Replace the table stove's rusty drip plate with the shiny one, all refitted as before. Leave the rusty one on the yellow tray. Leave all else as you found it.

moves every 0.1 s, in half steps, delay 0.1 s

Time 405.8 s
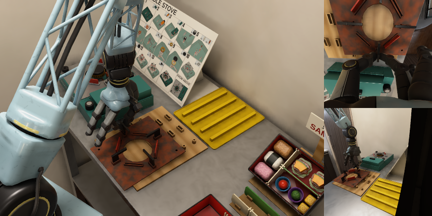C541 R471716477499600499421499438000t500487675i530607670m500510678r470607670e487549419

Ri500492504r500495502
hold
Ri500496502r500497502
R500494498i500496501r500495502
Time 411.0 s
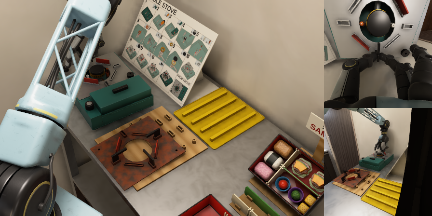C541 R431709564492599493416489447000t500487675i530594676m500510678r470594677e464594466

R500500500
Rt500499500
Rt500499500m500500499
Rt500496500i500504498m500504500r500504498
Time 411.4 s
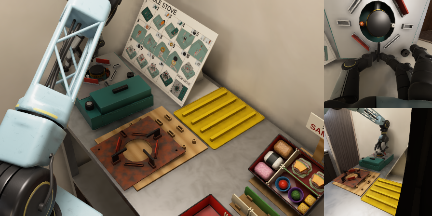C541 R431709564492599493416489447004t500485676i530594676m500513679r470594677e464594466

Rt500493500i500516492m500508500r500516491
Rt500494500i500520489m500506500r500520488
Rt500497500i500516490r500516490
Ri500515489r500514490
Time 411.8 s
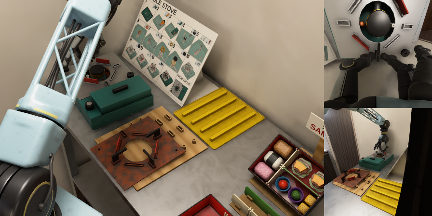C541 R431709564492599493416489447015t500480676i530607670m500518678r470607670e464594466

Ri500512492r500510492
R500496500i500509494r500509493
R500486500
R500472500
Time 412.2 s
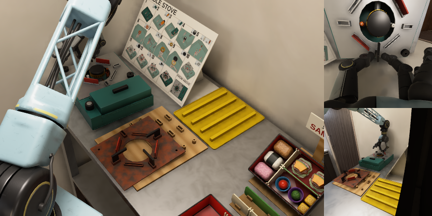C541 R431708564492599493416489447017t500479676i530623658m500519678r470622659e464594466

R500462498
R505464493500502500500t500499500m500502500
R515478480500510500500i500500499
R529488462500518498500m500501500
